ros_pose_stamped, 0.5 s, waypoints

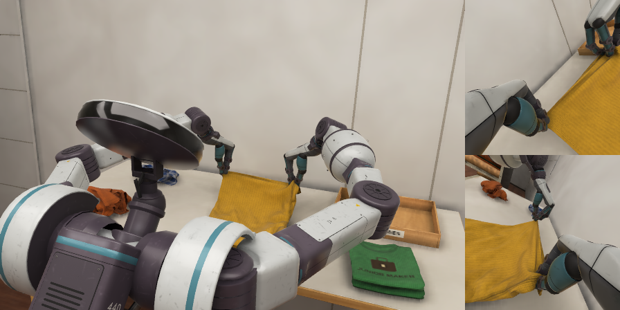R 969 -109 931, 2 5 -100, 41 91 5, 0, tips 21 44 155, 31 63 155, 6 65 156. L 972 183 930, 4 -2 -100, -95 31 -4, 0, tips 19 -51 154, 31 -59 154, 6 -65 155. Base. Camera -482 -473 1487, 88 37 -30, 40 -92 3
right_pose: {position: {x: 0.9691, y: -0.1089, z: 0.9311}, orientation: {x: 0.211, y: 0.977, z: 0.025, w: 0.003}}
right_gripper: {position: 0.0000}
right_thumb: {thumb_x: 0.0209, thumb_y: 0.0439, thumb_z: 0.1551}
right_index: {index_x: 0.0310, index_y: 0.0627, index_z: 0.1548}
right_middle: {middle_x: 0.0058, middle_y: 0.0654, middle_z: 0.1557}
left_pose: {position: {x: 0.9725, y: 0.1826, z: 0.9299}, orientation: {x: -0.587, y: 0.810, z: -0.020, w: 0.010}}
left_gripper: {position: 0.0000}
left_thumb: {thumb_x: 0.0193, thumb_y: -0.0510, thumb_z: 0.1539}
left_index: {index_x: 0.0307, index_y: -0.0593, index_z: 0.1539}
left_middle: {middle_x: 0.0058, middle_y: -0.0647, middle_z: 0.1550}
base: {forward: 0.0000, left: 0.0000, turn_left: 0.000}

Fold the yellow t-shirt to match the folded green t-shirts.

right_pose: {position: {x: 1.0190, y: -0.1104, z: 0.8716}, orientation: {x: 0.241, y: 0.970, z: 0.006, w: 0.003}}
right_thumb: {thumb_x: 0.0235, thumb_y: 0.0708, thumb_z: 0.1461}
right_index: {index_x: 0.0293, index_y: 0.0497, index_z: 0.1491}
right_middle: {middle_x: 0.0064, middle_y: 0.0575, middle_z: 0.1517}
left_pose: {position: {x: 1.0223, y: 0.1830, z: 0.8709}, orientation: {x: -0.612, y: 0.791, z: -0.008, w: 0.006}}
left_thumb: {thumb_x: 0.0237, thumb_y: -0.0720, thumb_z: 0.1467}
left_index: {index_x: 0.0291, index_y: -0.0484, index_z: 0.1494}
left_middle: {middle_x: 0.0066, middle_y: -0.0576, middle_z: 0.1520}
